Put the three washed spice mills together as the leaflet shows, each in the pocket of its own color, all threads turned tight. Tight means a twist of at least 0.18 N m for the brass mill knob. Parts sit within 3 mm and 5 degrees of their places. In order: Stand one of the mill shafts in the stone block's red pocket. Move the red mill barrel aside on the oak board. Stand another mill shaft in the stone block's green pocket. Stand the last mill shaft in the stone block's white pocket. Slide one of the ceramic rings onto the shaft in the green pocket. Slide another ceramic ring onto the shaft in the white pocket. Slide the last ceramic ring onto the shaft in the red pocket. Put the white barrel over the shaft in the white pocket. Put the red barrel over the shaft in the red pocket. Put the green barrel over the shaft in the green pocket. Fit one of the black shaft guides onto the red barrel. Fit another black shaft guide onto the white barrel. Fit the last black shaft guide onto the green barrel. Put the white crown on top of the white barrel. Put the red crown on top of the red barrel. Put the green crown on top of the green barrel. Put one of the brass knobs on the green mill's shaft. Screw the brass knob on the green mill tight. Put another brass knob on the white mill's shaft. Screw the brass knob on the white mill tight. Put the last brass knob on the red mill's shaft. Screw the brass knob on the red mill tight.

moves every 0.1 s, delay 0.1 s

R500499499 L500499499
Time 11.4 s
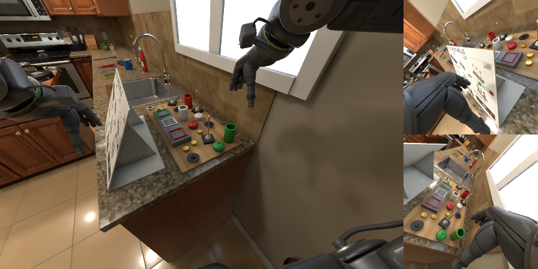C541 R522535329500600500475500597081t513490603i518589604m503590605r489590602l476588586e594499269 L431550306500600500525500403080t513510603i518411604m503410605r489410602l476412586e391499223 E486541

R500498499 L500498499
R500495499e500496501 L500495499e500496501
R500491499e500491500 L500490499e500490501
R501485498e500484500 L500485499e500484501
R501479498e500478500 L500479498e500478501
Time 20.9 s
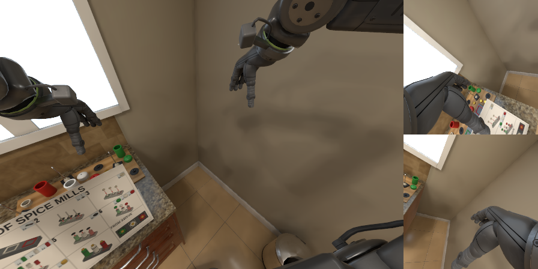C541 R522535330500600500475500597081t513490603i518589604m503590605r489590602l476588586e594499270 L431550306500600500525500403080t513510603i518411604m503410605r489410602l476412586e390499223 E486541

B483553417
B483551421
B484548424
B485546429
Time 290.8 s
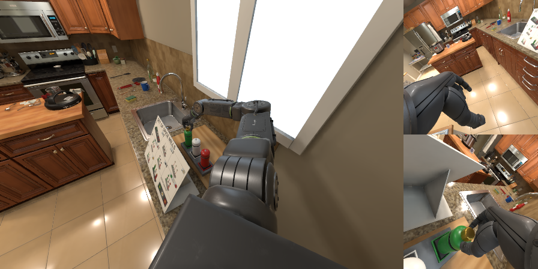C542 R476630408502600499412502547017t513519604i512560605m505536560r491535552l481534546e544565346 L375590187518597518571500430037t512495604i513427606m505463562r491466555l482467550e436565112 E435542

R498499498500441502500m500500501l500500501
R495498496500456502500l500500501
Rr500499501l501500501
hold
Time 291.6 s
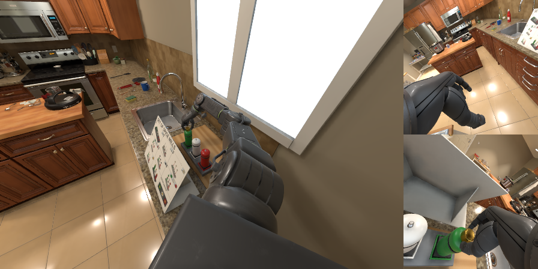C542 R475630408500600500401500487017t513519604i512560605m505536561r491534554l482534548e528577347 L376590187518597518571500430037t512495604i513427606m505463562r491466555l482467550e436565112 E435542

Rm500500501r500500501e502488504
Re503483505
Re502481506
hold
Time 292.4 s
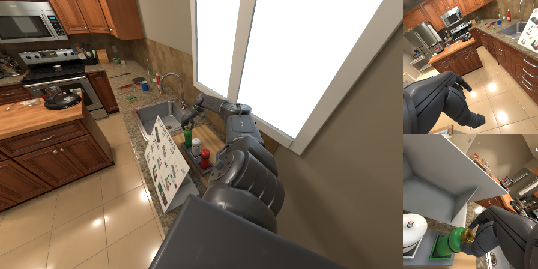C542 R475630408500600500401500487017t513519604i512560605m505536562r491534555l482533549e529569349 L375590187518597518571500430037t512495604i513427606m505463562r491466555l482467550e436565112 E435542

Rt500504500i500495500
R502499499500502500500i500495500
R501499499500504500500i500494500
R501499499500507500500t499503501i500499500
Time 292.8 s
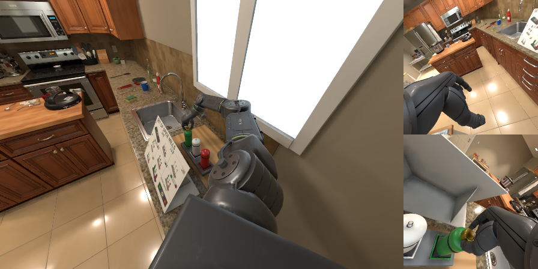C542 R475630408500600500401500488012t513522604i512557606m505536562r491534555l482533550e529566350 L375590187518597518571500430037t512495604i513427606m505463562r491466555l482467550e436565112 E435542

R501499499500522500500t500502500i501496499
R502499499500540500500t501508498i502490497m500500499r500500498l500500499
R502499499500551500500t501513496i502484495m500500497l500500498
R502499498500553501500t502515495i502484495r500500497
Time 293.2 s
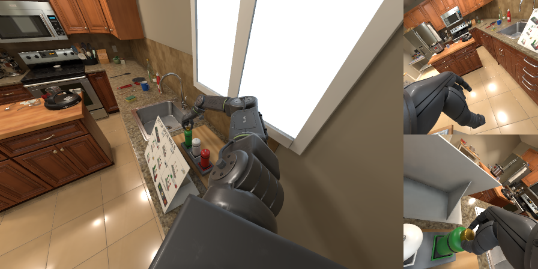C542 R475630408501600500401501515011t512522604i513555605m505536562r492534555l482533549e535563349 L376590187518597518571500430037t512495604i513427606m505463562r491466555l482467550e437565112 E435542

R501499497501551501500t503516495m500500497l501500498
R499499497501549501500m500500497r500500498l501501498
R499499497501548501500t503515496i502484495r500500498
R499499499501549502500m500500497r500500498l500500498
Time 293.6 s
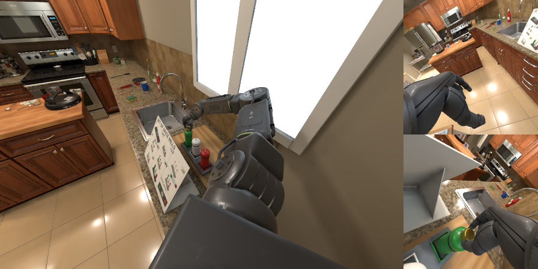C542 R476630408502600499424502565010t512523604i513555605m505537558r492534552l483533547e542555347 L375590187518597518571500430037t512495604i513427606m505463562r491466555l482467550e436565112 E435542

R500499500501555502500
R500498501501564501500m500500498r500500498l500500498
R500498501501571501500m500500498r500500498
R500498501502575500500e464533508
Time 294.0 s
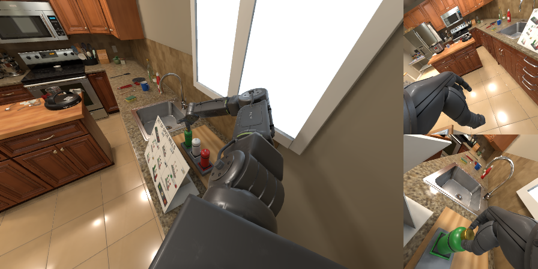C542 R475630407500600498475502597010t513523604i513554605m506537555r492534550l482533545e541555348 L375590187518597518571500430037t512495604i513427606m505463562r491466555l482467550e436565112 E435542

R500498501502565500500
R500499499501548499500i502485495m500501499r500501499l500501499e466518506
R500499498500533499500e470504506
R501499497499525499500e471489507
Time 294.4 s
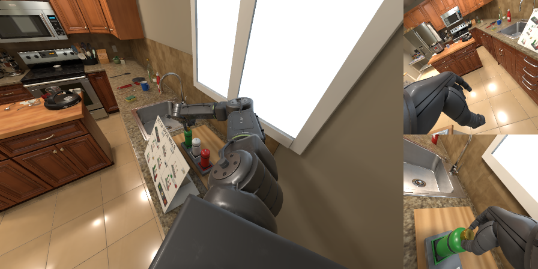C542 R475630408499600500541500591010t513523604i513554605m506537553r492534548l482534544e532564349 L376590187518597518571500430037t512495604i513427606m505463562r491466555l482467550e437565112 E435542

R501499498500523500500e471480507
R501499499500522500500r500501499l500501499e470476506
R502499500500522499500e471478504
R502498501500518499500e475484503
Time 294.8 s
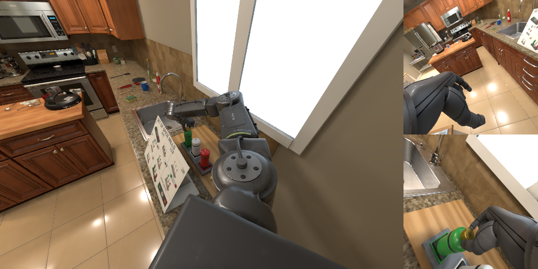C542 R475630407499600500562500578010t513523604i513554605m506538553r492535548l482535543e523560352 L375590187518597518571500430037t512495604i513427606m505463562r491466555l482467550e436565112 E435542

hold
hold
hold
hold
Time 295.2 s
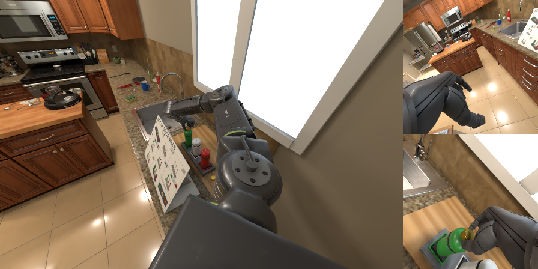C542 R475630408500600500572500570010t513523604i513554605m506538553r492535547l482535542e517555352 L376590186518597518571500430037t512495604i513427606m505463562r491466555l482467550e437565112 E435542

hold
hold
Ri502486496r499501500
R500499498500499500500t501507498i501493498
R501499498500494500500t500499500i500500499r500499500
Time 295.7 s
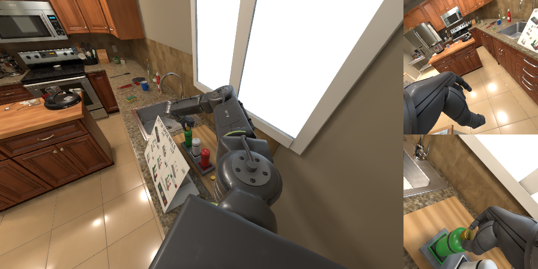C542 R475630408500600500572500570010t513523604i513555605m506538553r491536547l482535542e517555352 L376590187518597518571500430037t512495604i513427606m505463562r491466555l482467550e437565112 E435542

R501499498500476500500i500501500r501499500
R501499499500455500500t500498500i500501500
R501499499500438501500t500498500i500501500
R502499498500429501500t500497500i500502500
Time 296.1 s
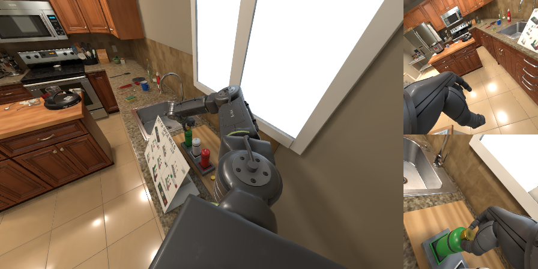C542 R475630408501600500549500587014t513521604i512557605m506538553r492535547l482535542e522555352 L376590187518597518571500430037t512495604i513427606m505463562r491466555l482467550e437565112 E435542

R501499498500425501500i500502500
R501499498501425501500i500502500
R501498499501431501500i500501500
R501498499501438501500
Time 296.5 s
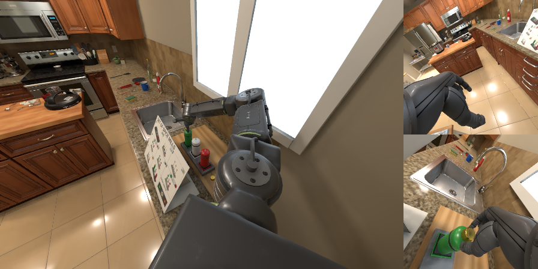C542 R475630407501600498471502596018t513519604i512560605m506538553r492535547l482535542e539556348 L375590187518597518571500430037t512495604i513427606m505463562r491466555l482467550e436565112 E435542

R501497500501444502500i501498500
R501498501501448502500
R501498502501449502500
R501498502501448502500
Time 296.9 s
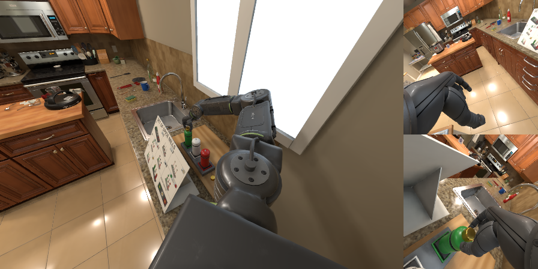C542 R475630407502600498421502561018t513519604i513560605m506538553r492535547l482535542e543556347 L375590187518597518571500430037t512495604i513427606m505463562r491466555l482467550e436565112 E435542

R501498501501441501500
R499497500501438502500
R497496499501452503500
R496497498501472504500i500499499
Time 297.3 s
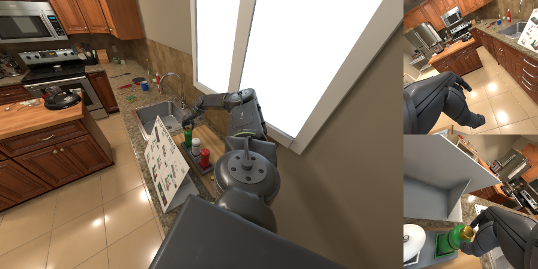C542 R476630408503600499400503503017t513519604i513559605m506538553r492535547l482535542e533557350 L375590187518597518571500430037t512495604i513427606m505463562r491466555l482467550e436565112 E435542

hold
Ri500501500m500500502r500500501l500499501
R502498499500499500500m500499505l500499503
Rm500499506r499499505l501498505
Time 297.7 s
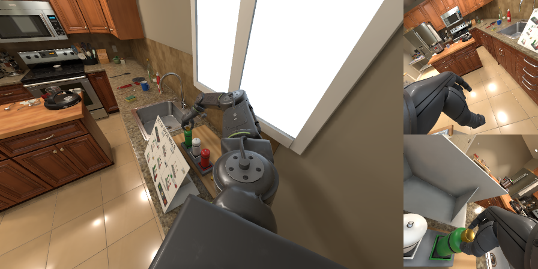C542 R475630407500600500401500487017t513519604i513559605m506538554r492535548l482535543e527559351 L376590187518597518571500430037t512495604i513427606m505463562r491466555l482467550e436565112 E435542

Rm500499506r499499504l500499503
Rm500500504l501498503
Rm500500503r500500504l500499504
R501499499500501500500t500505500i500496500r500500504
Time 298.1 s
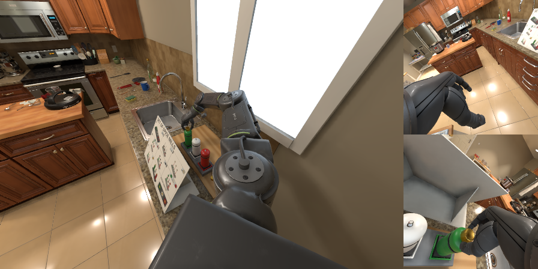C542 R475630408500600500401500486017t513519604i513560605m506536561r491534552l482533547e527559351 L375590187518597518571500430037t512495604i513427606m505463562r491466555l482467550e436565112 E435542

R501499499500502500500
R500500499500504500500i500496500
R500500499500505500500t500504500i499500500
R500500499500517500500t500502499i500497499
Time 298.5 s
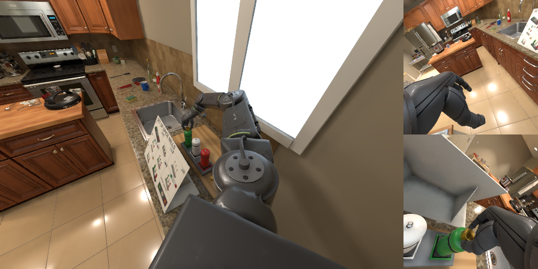C542 R475630408500600500401500489012t513522605i513557605m506536562r492534556l482532551e527559351 L375590187518597518571500430037t512495604i513427606m505463562r491466555l482467550e436565112 E435542

R501500499500535499500t500508498i501491498m500500499r500500498l501501498
R502500499500549499500t501513496i502485496m500500497
R501498498501554500500t502515496i502485496r500500497
R501498498501553502500m500500497l501500498
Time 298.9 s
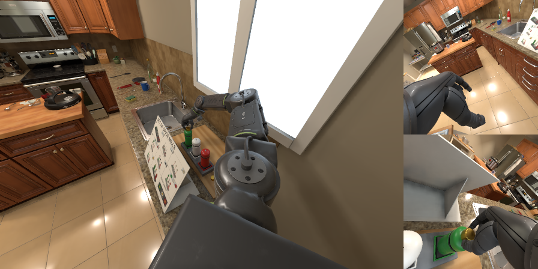C542 R475630408503600499403503525010t512524604i513556605m506536560r492534554l482533549e535557349 L376590187518597518571500430037t512495604i513427606m505463562r491466555l482467550e436565112 E435542

R499498498501551502500m500500497r500500498
R499499499501550502500r500500498l500500498
R499499499501550501500m500500497r500500498l500500498
R499499500501556501500
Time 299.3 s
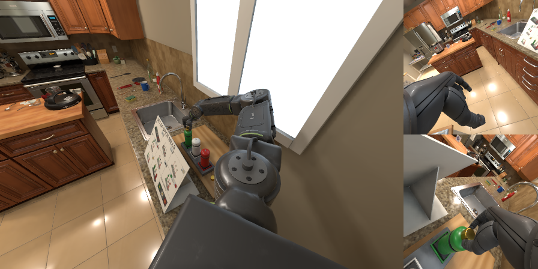C542 R475630407501600499432502573009t512524604i513556605m506536557r492534551l482533547e543556347 L375590187518597518571500430037t512495604i513427606m505463562r491466555l482467550e436565112 E435542

R500498501502564501500t503514496m500500497r500500498l500500498
R500498501502571500500
R501499501502575499500
R501498500501571499500m500501499r500501498l500501498e448503513
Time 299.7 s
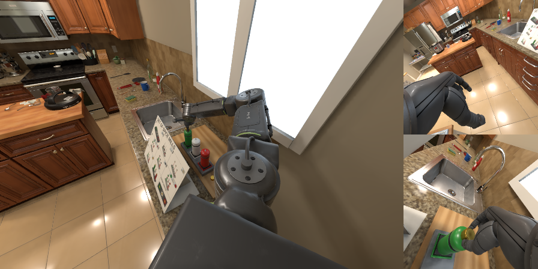C542 R475630408500600499493501600009t512524604i513556605m506536554r492534549l482533545e539556348 L375590187518597518571500430037t512495604i513427606m505463562r491466555l482467550e436565112 E435542

R501498499501562499500
R501499498501554499500e452501507
R501499498500544499500e455494505
R502498498500529499500
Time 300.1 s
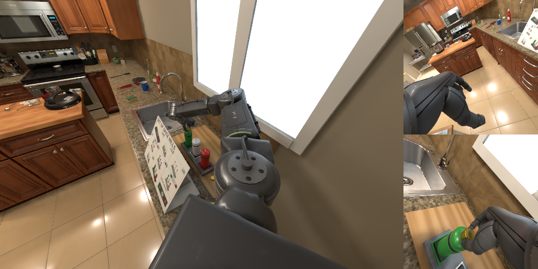C542 R475630408499600500557500582010t512524604i513556605m506537553r492535548l482534543e525557351 L376590187518597518571500430037t512495604i513427606m505463562r491466555l482467550e437565112 E435542

R501498499500516499500r500501499l500501500
R501498500500506499500
hold
hold
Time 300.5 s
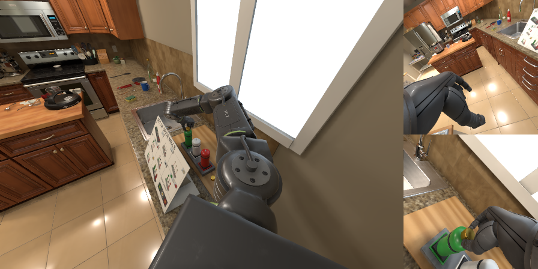C542 R475630408500600500572500569010t512524604i513556605m506537553r492535547l481535543e517556352 L376590187518597518571500430037t512495604i513427606m505463562r491466555l482467550e437565112 E435542

R502498499500499500500t503512496i502487496
R502498498500494500500t501505499i501495499
R502498499500476500500t500499500i500501500
R501498499500455500500
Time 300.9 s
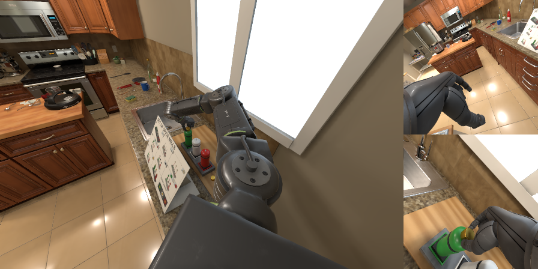C542 R475630408500600500570500572011t513523604i513556605m506537553r492535547l481535543e517556352 L376590187518597518571500430037t512495604i513427606m505463562r491466555l482467550e437565112 E435542

R501499499500438500500t500498500i500502500
R502499498500429500500t499498500i500502500
R502499498500425500500t499498500i500502500
R501499498500425500500t499498500
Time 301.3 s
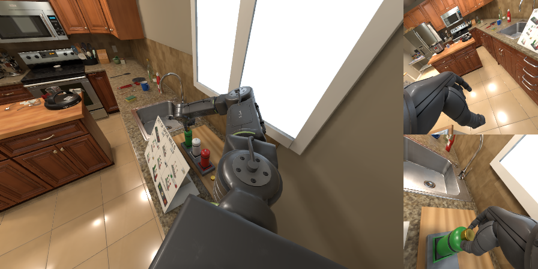C542 R475630408501600499513501599015t513521604i513559605m506537553r492535547l481535543e531556351 L376590187518597518571500430037t512495604i513427606m505463562r491466555l482467550e437565112 E435542

R501499499500431501500t500498500m500499503r500500502l501498502
R501499499501438502500m500500505r500499503l500499502
R501498500501444502500m500500505
R501498501501447502500m500500503l500500501
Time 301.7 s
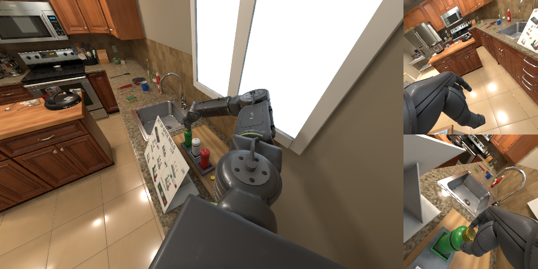C542 R475631407502600498441503581017t512519604i513561605m506537557r492535549l482534545e542556347 L375590187518597518571500430037t512495604i513427606m505463562r491466555l482467550e436565112 E435542

R501497502501449502500r500500502l500500501
R501497502501448502500
R501498501501441502500l500500501
R498497500501438502500r500500501
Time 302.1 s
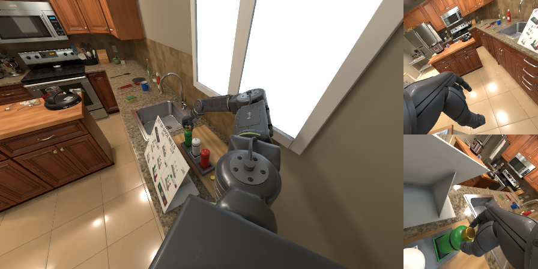C542 R476630408503600499407503537017t512519604i513561605m506537558r492535551l481534546e540556348 L375590187518597518571500430037t512495604i513427606m505463562r491466555l482467550e436565112 E435542

R497497499501452503500
R496497498500472503500l501500501
R499498498500489502500
Rm500500502r500500502l500500501
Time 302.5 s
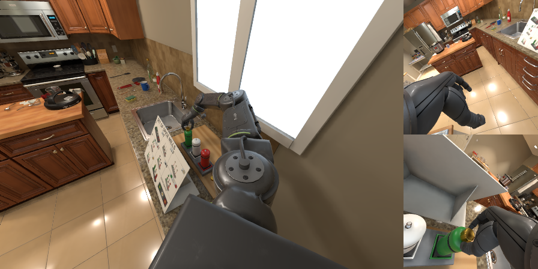C542 R475630408501600500401501488017t512519604i513560605m506537558r492535552l482534547e528559351 L376590187518597518571500430037t512495604i513427606m505463562r491466555l482467550e437565112 E435542

Rm499500503r500499502l500500501
Rr500499502l500500501
Ri500499500m500500502r500500502l501499503
Rt500505500i500495500
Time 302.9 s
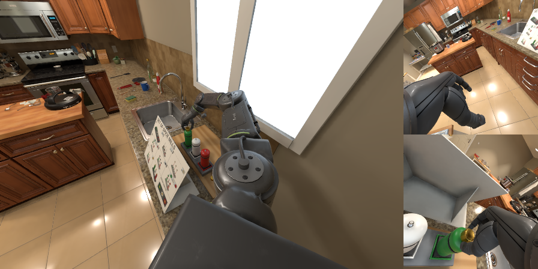C542 R475630408500600500401500487017t512519604i513560605m505537561r492534554l482534548e526559351 L375590187518597518571500430037t512495604i513427606m505463562r491466555l482467550e436565112 E435542

R500499499500502500500m500500501l500499502
R501499499500503500500t500505500i500494500
R501499499501505500500t500499500i500494500
R501499499501517500500t501504499i501495499
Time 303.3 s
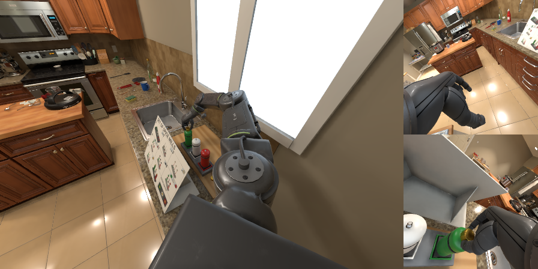C542 R475630408500600500401500489012t512522605i513556606m505536562r492534555l482533550e527559351 L376590187518597518571500430037t512495604i513427606m505463562r491466555l482467550e436565112 E435542

R502500499500536499500t501510497i501490496m500500498r500500498l500500498
R502500499500549500500t502517495i502486495m500500497l501500498
R502499498500554501500i502486495r500500497
R501498498501552502500m500500497l501501498
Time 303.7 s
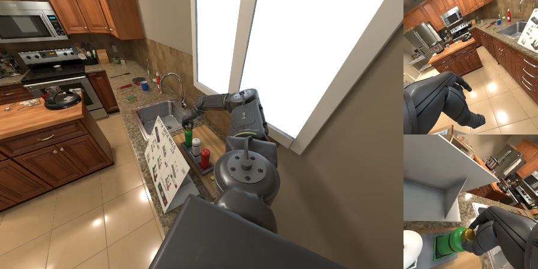C542 R476630408502600499403502526010t511523604i513555605m505537560r492534553l482533549e535557349 L376590187518597518571500430037t512495604i513427606m505463562r491466555l482467550e437565112 E435542

R500499498501551502500t503515496i502485495r500500498
R499499499501550501500m500500497r500500498l500500498
R498499500501551501500
R499499500501556501500m500500497r499500498l500500498
